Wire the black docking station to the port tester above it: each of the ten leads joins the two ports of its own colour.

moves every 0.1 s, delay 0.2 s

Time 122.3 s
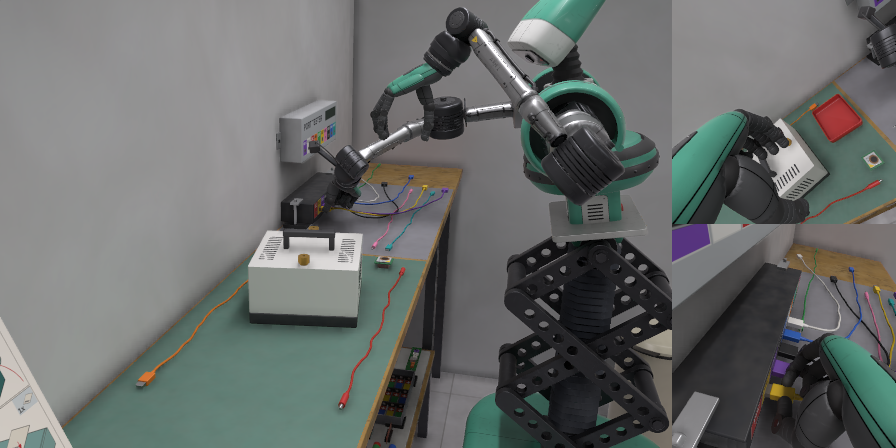C518 R494627678457588520534495594002t515534606i519559609m507545562r490543556l478542551e569569696 L532558576500600500596500474061t515491625i521415626m504415625r488414622l473413610e594558512

Rt500497500i499502499
R500500500t500494501i499507499m500499502r500499501l500499501
Rt501497500i499505499m500499506r500499502l500500503
Rt502498500m500498507r500498506l500499504
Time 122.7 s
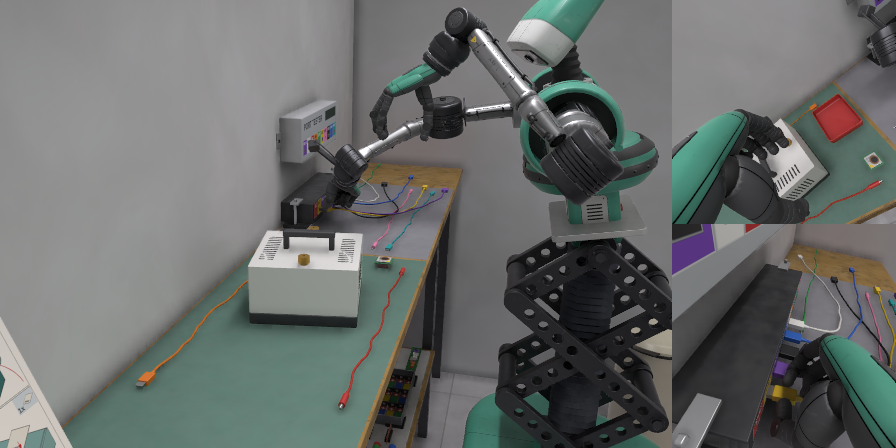C518 R493626678457588520534495594007t514531606i518561608m507545563r490543556l478542551e569569696 L531558576500600500596500474061t515491625i521415626m504415625r488414622l473413610e594558512

R502500500t503504500i501496500m499499510r500498509l501498508
R513499497500498499500t502505500
R522499495500495499500i500495500m500501504
R517500497500495499500i500495500
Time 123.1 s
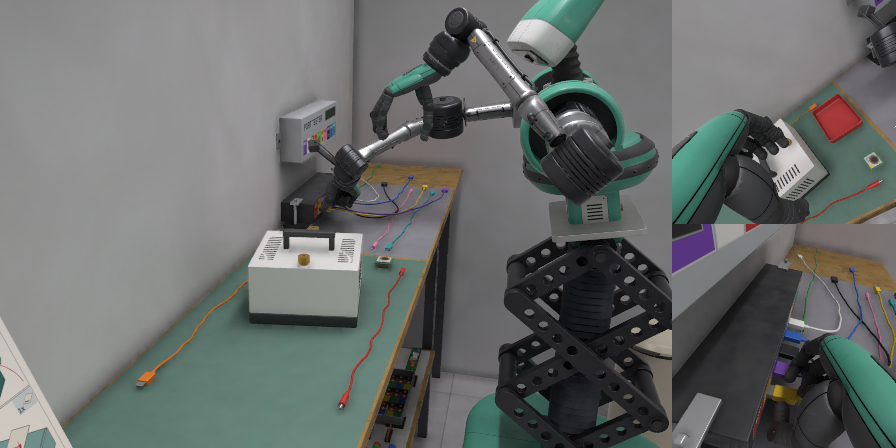C518 R494627678457588520533495594008t517530607i518564608m506543572r490540563l479540557e569568698 L531558576500600500596500474061t515491625i521415626m504415625r488414622l473413610e594558512

R506503500500496499500i500495500
R499504501500497499500t500501500
R498504501500497499500t500502500
R499502501t500503500
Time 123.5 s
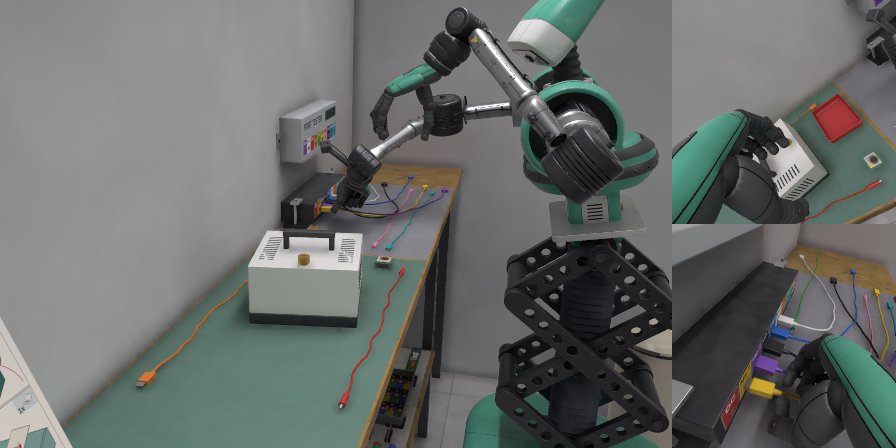C518 R500627677457589517527495596002t517533607i518558608m507544574r490540566l479539560e570568703 L532558576500600500596500474061t515491625i521415626m504415625r488414622l473413610e594558512

Rt500504500i500499500
R499499501t501502498i501496498l500500499
R496499501t500500499i500499500l500499500
R495500501500502500500t500500499i500498499
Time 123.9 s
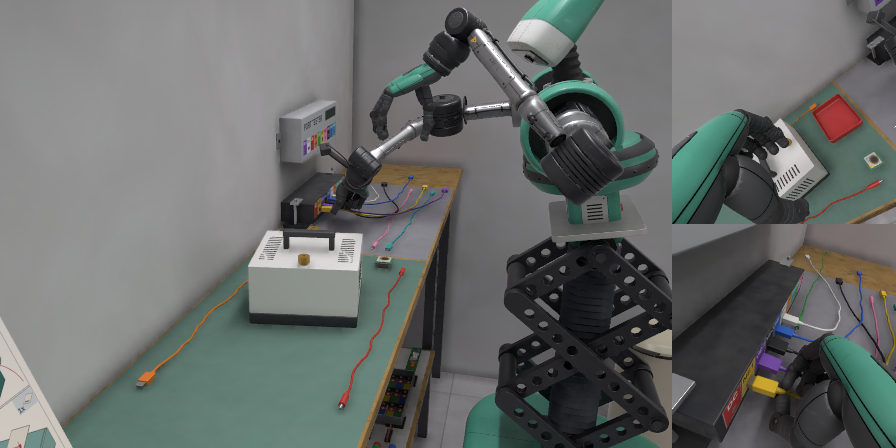C518 R499628677457589516525495597000t517537607i518557608m507544574r490540566l479539560e570568703 L531558576500600500596500474061t515491625i521415626m504415625r488414622l473413610e594558512

R494500502500503500500t501504498i501496498m500500497r500500497l500500498
R492500503500503500500t501506498i501494497l501500497
R491500503500503501500t501505498m500500497r500500497
R490500504500503501500m500500497r500500497l501501497
